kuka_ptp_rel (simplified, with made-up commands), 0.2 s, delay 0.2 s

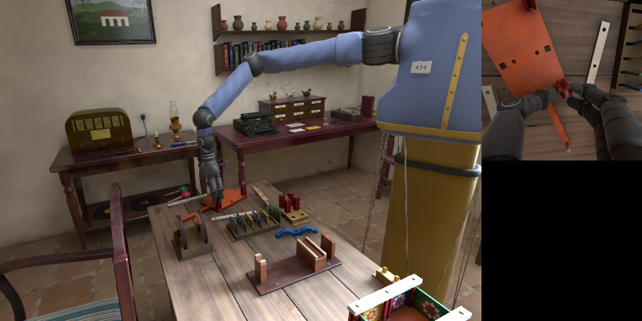R joints 76 76 -104 86 -60 6 35, 614 -695 76, -1 14 -99, 41 90 13, 21, tips 0 -21 176, 15 24 178, -15 21 178. Torso joints 921. Base. Camera 1353 223 676, -66 -67 -34, -70 71 -4

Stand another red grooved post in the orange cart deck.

PTP_REL {A1 0.53, A2 0.40, A3 0.43, A4 0.57, A5 -0.92, A6 -0.11, A7 0.12}
